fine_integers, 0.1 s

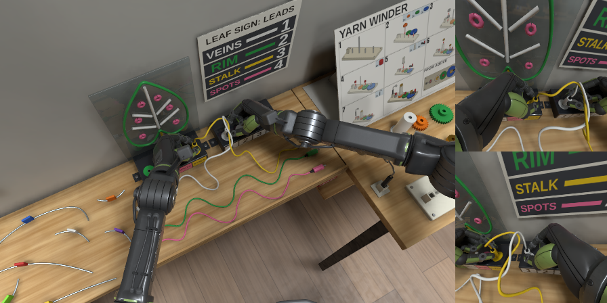R 669 -56 67, 17 69 -71, 98 -20 5, 1, tips 16 35 124, 16 57 125, 6 45 63, -11 43 56, -22 42 51. L 668 50 66, 15 -69 -70, -98 -21 0, 0, tips 16 -36 124, 19 -58 125, 7 -45 63, -10 -43 56, -22 -42 51. Base. Camera 265 149 858, 40 -19 -90, -45 -89 -1
66918,-5629,6682,-19567,-16310,-8563,91,1587,3512,12417,1625,5728,12519,636,4477,6313,-1054,4315,5642,-2204,4180,5140,66769,5017,6586,19663,-15866,8207,41,1621,-3597,12376,1873,-5808,12533,658,-4468,6288,-1010,-4262,5622,-2225,-4199,5082,0,0,0

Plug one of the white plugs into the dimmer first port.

66770,-5599,5718,-19605,-16317,-8475,0,1773,5943,11419,2027,3351,11440,630,4481,6356,-1024,4288,5642,-2167,4180,5141,66692,5128,5750,19708,-15863,8135,0,1777,-5946,11395,1980,-3465,11459,655,-4469,6277,-1018,-4270,5612,-2192,-4205,5071,6,0,-1
